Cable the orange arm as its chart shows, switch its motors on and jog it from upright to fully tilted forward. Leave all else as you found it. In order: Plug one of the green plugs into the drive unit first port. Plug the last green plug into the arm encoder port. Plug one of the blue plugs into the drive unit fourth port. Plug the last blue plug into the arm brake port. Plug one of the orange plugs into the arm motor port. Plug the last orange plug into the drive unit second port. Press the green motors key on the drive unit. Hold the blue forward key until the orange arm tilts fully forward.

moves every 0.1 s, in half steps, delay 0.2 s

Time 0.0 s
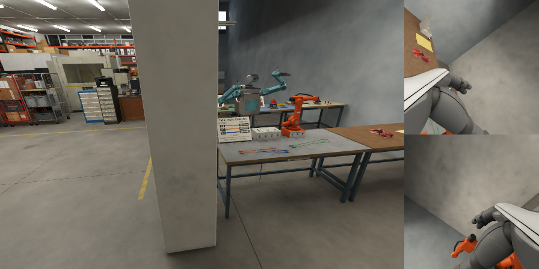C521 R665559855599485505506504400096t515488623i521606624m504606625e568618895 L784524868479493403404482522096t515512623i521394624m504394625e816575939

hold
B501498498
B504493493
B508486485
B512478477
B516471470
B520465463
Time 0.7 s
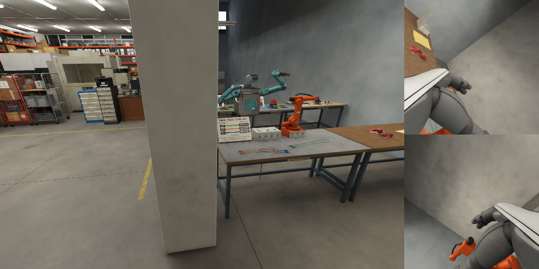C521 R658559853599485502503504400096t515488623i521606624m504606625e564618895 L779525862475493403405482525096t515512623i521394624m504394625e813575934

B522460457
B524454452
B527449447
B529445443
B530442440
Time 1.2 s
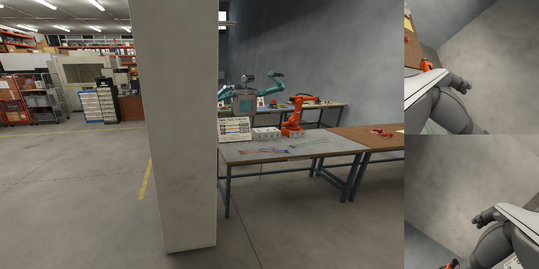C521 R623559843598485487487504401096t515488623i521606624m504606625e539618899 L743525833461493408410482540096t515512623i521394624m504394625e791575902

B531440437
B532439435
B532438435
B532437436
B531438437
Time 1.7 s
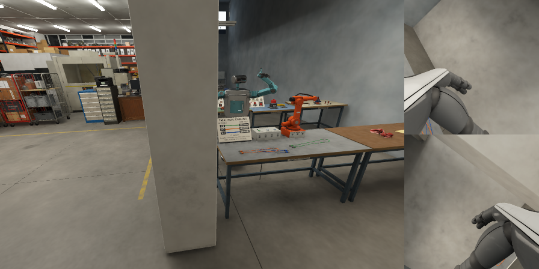C521 R568559839592485464464504407096t515488623i521606624m504606625e501618913 L683525801440494420422482560096t515512623i521394624m504394625e747575857

B530441438
B529444441
B528448445
B526452449
B523457454
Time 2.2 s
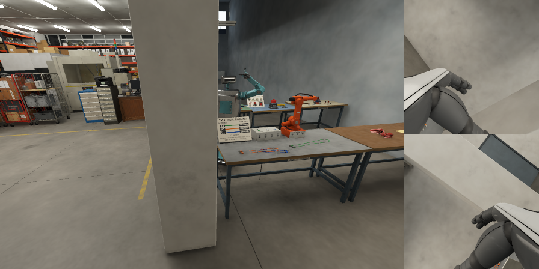C521 R514559848581485444444504417096t515488623i521606624m504606625e465618936 L617525784423494436438482576096t515512623i521394624m504394625e691575824

B520462461
B517469467
B514476474
B510483481
B506489489
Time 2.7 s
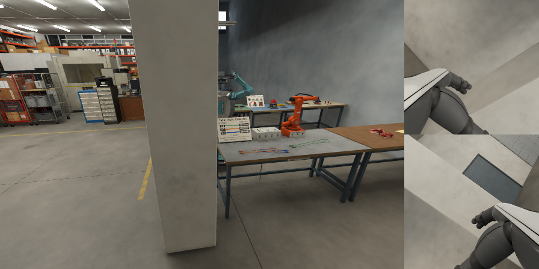C521 R480559861572485432432504427096t515488623i521606624m504606625e445618956 L572524782414494449450482585096t515512623i521394624m504394625e649575809

hold
B502498499
B505497500
B509494500
B512492501
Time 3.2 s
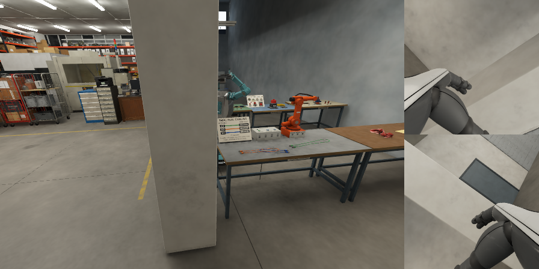C521 R475559864570485430430504429096t515488623i521606624m504606625e440618962 L564524783413493451453482586096t515512623i521394624m504394625e639575806

B515489500
B517487500
B520485501
B523482501
B527480501
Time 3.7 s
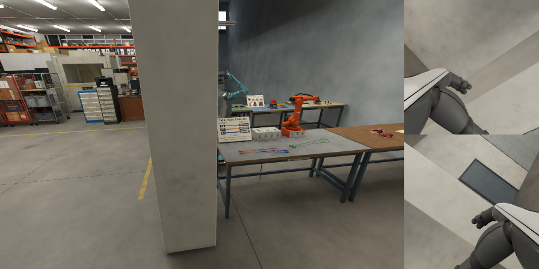C521 R466559860570485430430504429096t515488623i521606624m504606625e432618959 L556524779413493451453482586096t515512623i521394624m504394625e631575803

B529478501
B532477501
B535475501
B537473501
B539471502
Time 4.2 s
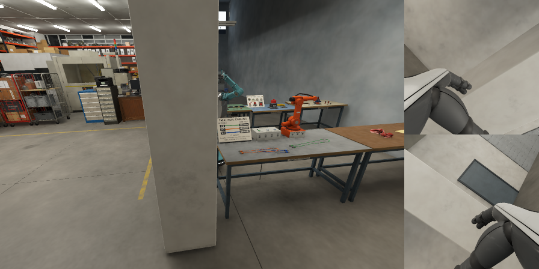C521 R448559854570485430430504429096t515488623i521606624m504606625e415618952 L537524773413493451453482586096t515512623i521394624m504394625e614575798

B542469502
B544467501
B546465501
B549464502
B551463502
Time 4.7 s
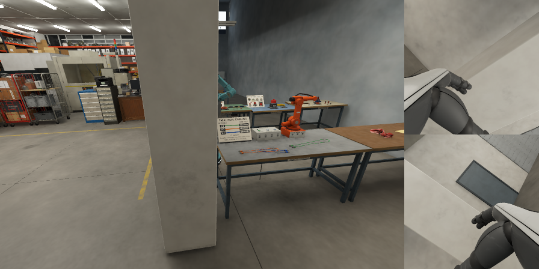C521 R421559844570485431430504428096t515488623i521606624m504606625e388618943 L511525764413493450452482586096t515512623i521394624m504394625e588575789

B552462502
B553461502
B555460502
B556458502
B558457502
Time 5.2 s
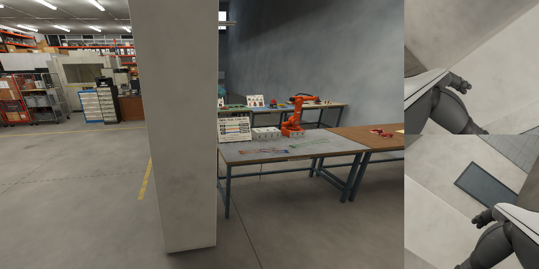C521 R388559832571485431431504428096t515488623i521606624m504606625e355618930 L479524752414493450451482585096t515512623i521394624m504394625e557575778

B559457502
B559457502
B559456502
B560455502
B561455502
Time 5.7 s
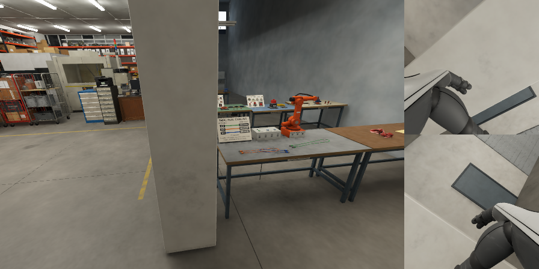C521 R351559818572485432431504427096t515488623i521606624m504606625e318618916 L443525739414494449451482585096t515512623i521394624m504394625e520575766

B561455502
B561455502
B561455502
B561456502
B560456502
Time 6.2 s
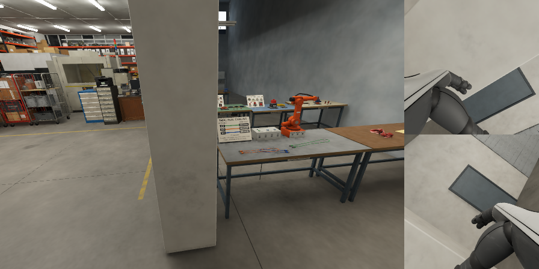C521 R313559803572485432432504427096t515488623i521606624m504606625e279618901 L405525725415494448450482585096t515512623i521394624m504394625e482575752

B559456502
B558457502
B558458502
B557459502
B555459502
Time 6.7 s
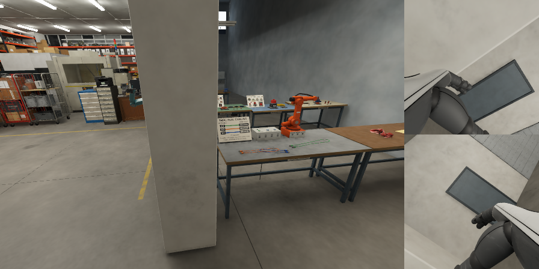C521 R275559788573485433433504426096t515488623i521606624m504606625e240618886 L368524711415494448449482584096t515512623i521394624m504394625e445575739

B553460502
B552462502
B550463502
B548464502
B546466502
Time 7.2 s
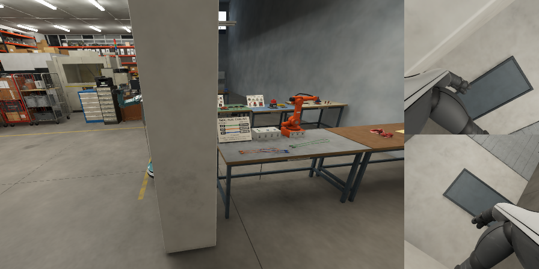C521 R241559774573485433433504426096t515488623i521606624m504606625e205618872 L335524698415494447449482584096t515512623i521394624m504394625e411575726

B544468501
B542469501
B540471501
B537473501
B535474501
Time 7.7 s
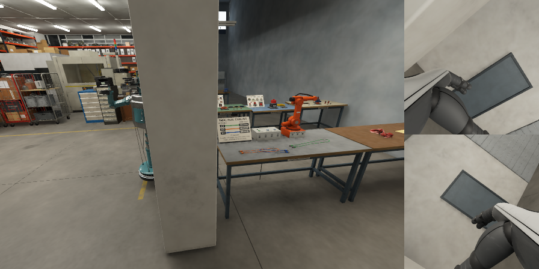C521 R214559762573485434434504425096t515488623i521606624m504606625e176618860 L307525686416494447448482584096t515512623i521394624m504394625e383575715

B532476502
B529479501
B526481501
B523483501
B520485501
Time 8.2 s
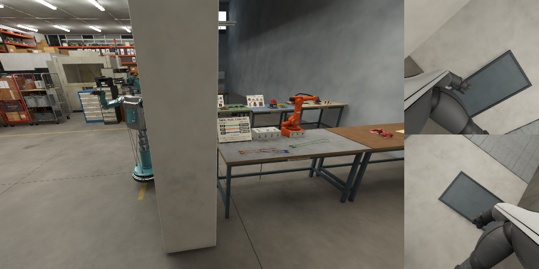C521 R193559754574485434434504425096t515488623i521606624m504606625e155618850 L287525678416494446448482583096t515512623i521394624m504394625e362575707

B517487500
B515489500
B511492501
B508494501
B505496500
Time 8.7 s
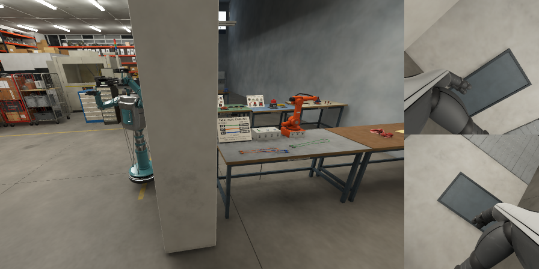C521 R182559749574485434434504425096t515488623i521606624m504606625e143618845 L276524674416494446448482583096t515512623i521394624m504394625e350575702

hold
hold
hold
hold
Ri499500500m500491500
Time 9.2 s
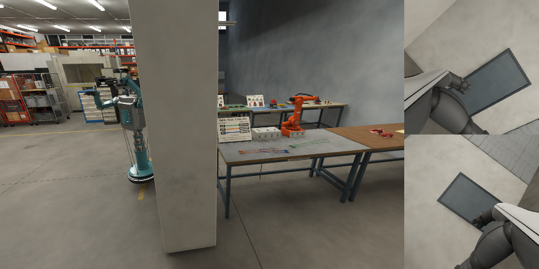C521 R180559748574485434434504425096t515488623i521606624m504606625e140618844 L274525673416494446448482583096t515512623i521394624m504394625e347575701

Ri497500500m500470494
Ri495500500m501448474
Ri495500500m502451454
Rm502472458
Rm501491476
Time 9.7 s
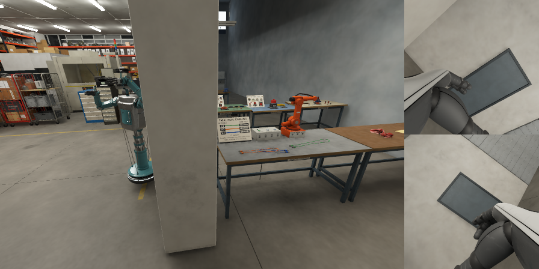C521 R180559748574485434434504425080t515488623i517605624m505561608e140618844 L275525673416494446448482583096t515512623i521394624m504394625e347575701

hold
hold
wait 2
R503500501501498497500
R505500502501494493500
R509498504501490484500
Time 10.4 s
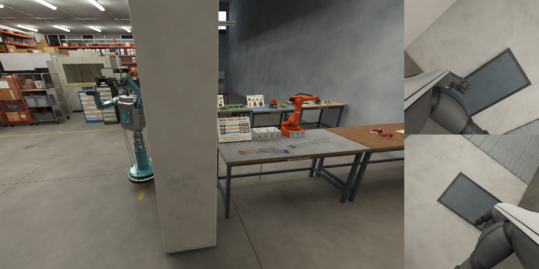C521 R180559748574485434434504425071t515488623i515605624m506543575e140618844 L275524673416494446448482583096t515512623i521394624m504394625e347575701

R513496504502484477500e502510499
R518496509502480468500e504512500
R519494511503474461500e505518497
R519490515502470452500e506526495
R513484518505466444500e508528494
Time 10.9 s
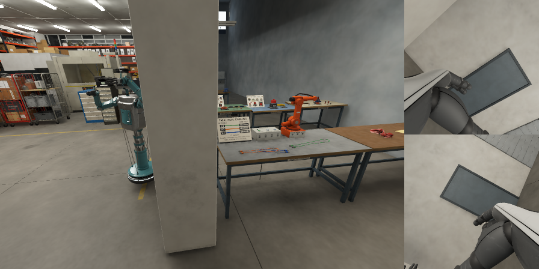C521 R183558750577473442444515418071t515488623i515605624m506543575e140620844 L274524673416494446448482583096t515512623i521394624m504394625e347575701

R506480521505462435500e512532496
R497478524506458428500e514536497
R486476525507456420500e516540496
R470476524509454411500e520542499
R451478523509452403500e523544502
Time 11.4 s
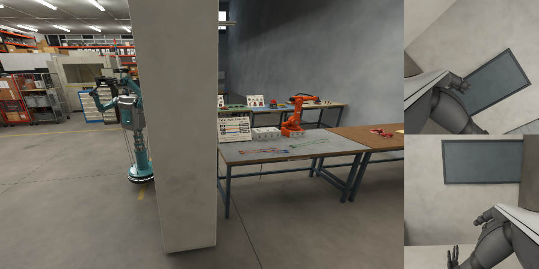C521 R186552756567434465488537408071t515488623i515605624m506543575e143628843 L275524673416493446448482583096t515512623i521394624m504394625e347575701

R432486521509452399500e526546503
R412496516509452394500e530548505
R393510509508454388500
R375528505508456384500
R360552503507460380500
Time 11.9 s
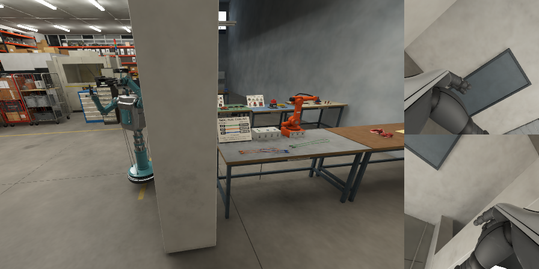C521 R168546762503403475557522421071t515488623i515605624m506543574e149639843 L275525673416494446448482583096t515512623i521394624m504394625e347575701

R349576502506466378500
R343602503504474379500e539534523
R344626510504482379500e539532523
R350648518504488379500e538526526
R363664531502494380500e533518530
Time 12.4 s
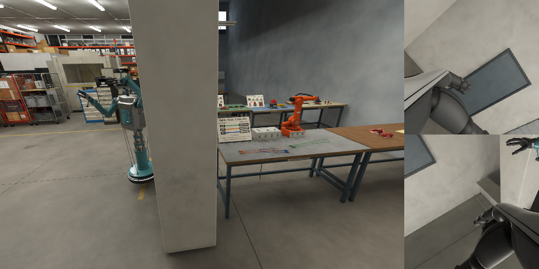C521 R128564763425448459566450444071t515488623i515605624m506543574e158649849 L275525673416494446448482583096t515512623i521394624m504394625e347575701

R380674547501498383500e532514533
R405678559501502387500e531510534
R430674569501502392500e530506532
R456664576499502395500e527502531
R480644580495502402500e525500532
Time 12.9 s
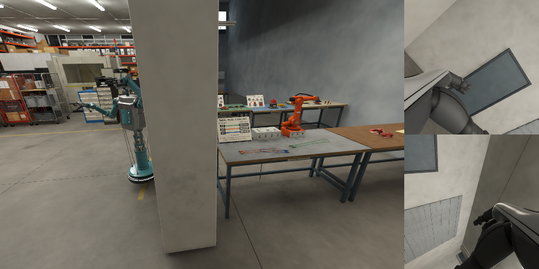C521 R095610773420538453491416447071t515488623i515605624m506543574e167654857 L274525673416494446448482583096t515512623i521394624m504394625e347575701

R500626580492502410500e523498531
R516604577489500416500e523496531
R528580573485500422500
R535558570484498429500
R540540565485496438500
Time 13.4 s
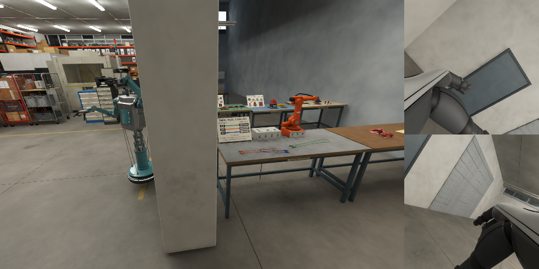C521 R092646791470581450433445451071t515488623i515605624m506543574e175654865 L274525673416494446448482583096t515512623i521394624m504394625e347575701

R541524558482494446500
R538512553481494454500e514490524
R535502547482494460500e514488522
R532494542483496466500e512490519
R528492537484496472500e510492515
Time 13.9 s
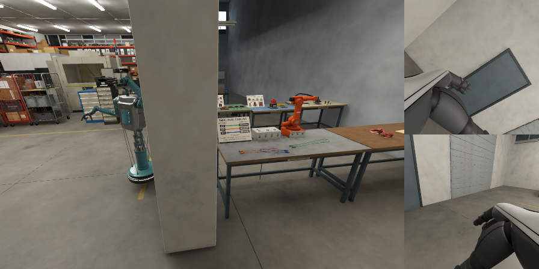C521 R105658809521573435413485454071t515488623i515605624m506543574e179652871 L275525673416494446448482583096t515512623i521394624m504394625e347575701

R523492531486496478500e509494513
R517490525489496483500e505494509
R513492516492496488500e504496507
R507496510495498494500
R503498505
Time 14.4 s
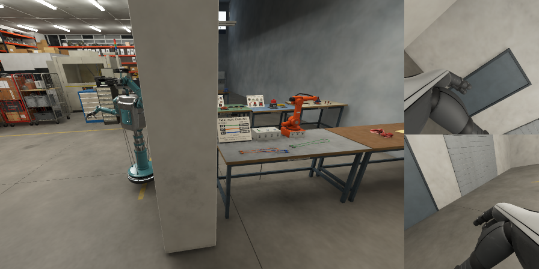C521 R112655817538557427412498452071t515488623i515605624m506543574e182650875 L275525673416494446448482583096t515512623i521394624m504394625e347575701

hold
hold
hold
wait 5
B505503496
B514509489
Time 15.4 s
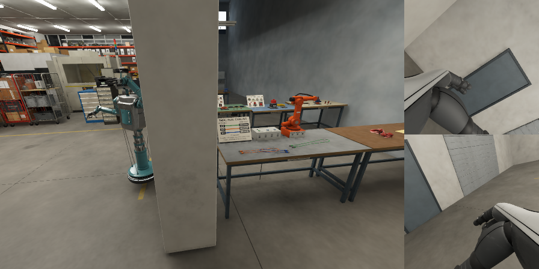C521 R114654819541553426413500451071t515488623i515605624m506543574e182650876 L275524673416494446448482583096t515512623i521394624m504394625e347575701

B524515480
B534521473
B542526467
B549530462
B553532458
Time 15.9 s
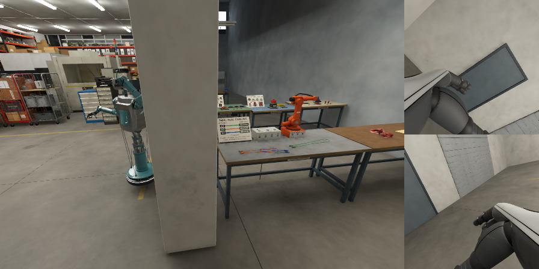C521 R115654815536553423410500457071t515488623i515605624m506543574e186650869 L266524659413493452453482587096t515512623i521394624m504394625e342575686

B554533456
B554533456
B551531459
B546528463
B540524468
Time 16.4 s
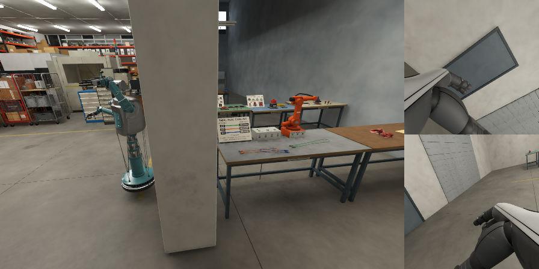C521 R117654806523553419404500472071t515488623i515605624m506543574e196650848 L240525627406494466468482593096t515512623i521394624m504394625e320575643

B532520474
B522514482
B511508491
B504503498
B503502502
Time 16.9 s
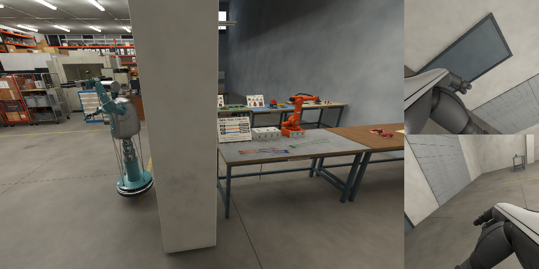C521 R117654800515553417402500482071t515488623i515605624m506543574e200650833 L222525609403494476477482596096t515512623i521394624m504394625e301575614

B506504504
B510508505
B515511507
B519514509
B522516511
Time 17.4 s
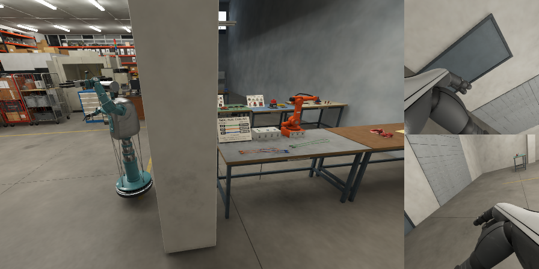C521 R115654794516553417402500481071t515488623i515605624m506543574e199650828 L223524606403494475476482595096t515512623i521394624m504394625e301575611

B524519512
B527521514
B531524516
B534526518
B537528519
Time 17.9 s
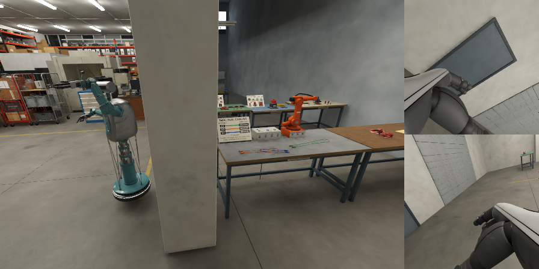C521 R109654772520553418403500476071t515488623i515605624m506543574e192650811 L226524588405493470472482594096t515512623i521394624m504394625e303575598

B540530520
B542533522
B544535523
B547537524
B549538525
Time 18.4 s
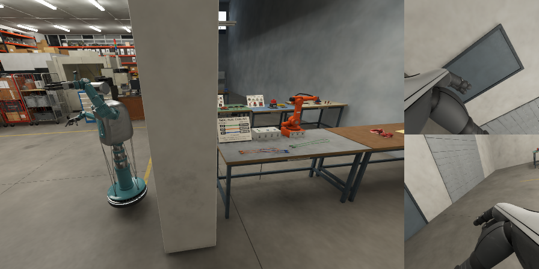C521 R101654733527553420405500469071t515488623i515605624m506543574e181650780 L232524560407494463464482592096t515512623i521394624m504394625e308575576

B550539527
B552541528
B554542528
B556543529
B557545529
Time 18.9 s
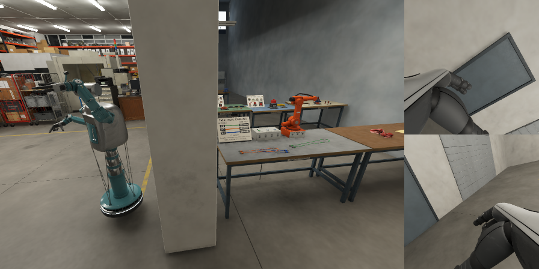C521 R096654683534553423409500459071t515488623i515605624m506543574e171650738 L243524524412494454456482588096t515512623i521394624m504394625e317575548

B557546530
B558546530
B558546531
B559546531
B559546531
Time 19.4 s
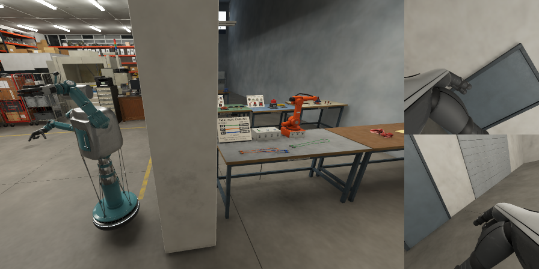C521 R097654626543553427414500449071t515488623i515605624m506543574e165650689 L261524483417493444446482582096t515512623i521394624m504394625e331575516

B559546531
B558546531
B558546530
B557545529
B556544529
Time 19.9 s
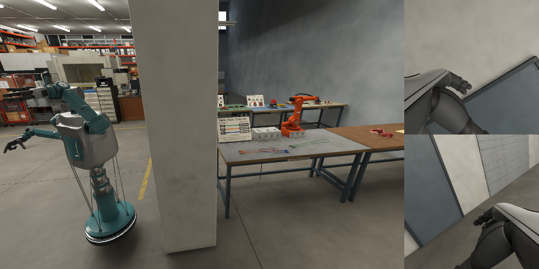C521 R103654567551553433420500439071t515488623i515605624m506543574e163650638 L283525445425494435437482575096t515512623i521394624m504394625e349575486

B555543529
B554542528
B552541527
B551540526
B549538526
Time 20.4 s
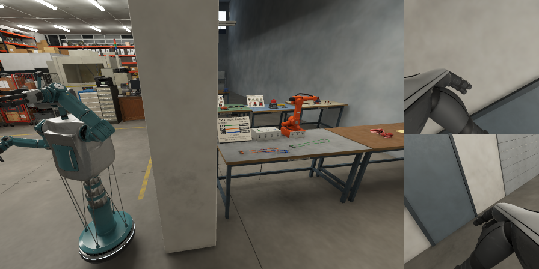C521 R116654513558553439428500431071t515488623i515605624m506543574e168650590 L308525411432494427429482568096t515512623i521394624m504394625e370575459

B546536524
B543534523
B541532522
B539530520
B536527518
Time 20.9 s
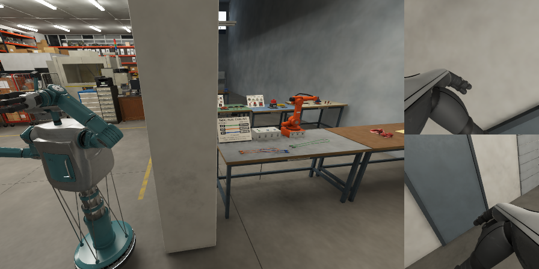C521 R132654469564553444434500425071t515488623i515605624m506543574e176650549 L332525386439494421423482561096t515512623i521394624m504394625e390575438

B533525517
B530523516
B527521514
B524518512
B521515511
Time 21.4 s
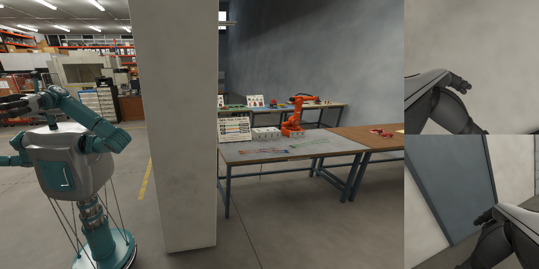C521 R145654438567553449439500420071t515488623i515605624m506543574e185650520 L351525369445494417419482556096t515512623i521394624m504394625e405575425

B517513509
B513510507
B510507505
B506505503
B503502501
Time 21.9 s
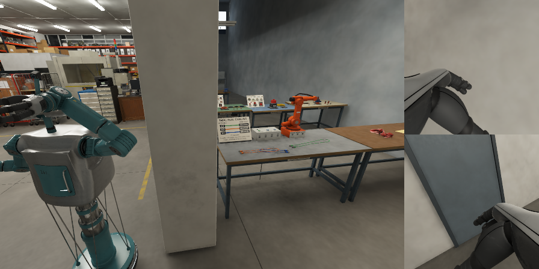C521 R153654422569553451442500418071t515488623i515605624m506543574e190650505 L361525360448494415417482553096t515512623i521394624m504394625e414575417

B502501502
B505503505
B509506510
R503500496 B513509514
B516512518
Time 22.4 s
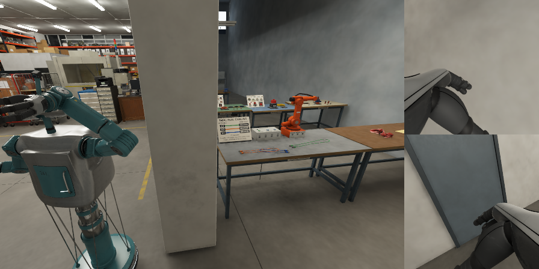C521 R155654418570553452443500418071t515488623i515605624m506543574e191650501 L363524359449493414416482552096t515512623i521394624m504394625e416575416

B520514522
B524516526
B527519529
B530522533
B533524537
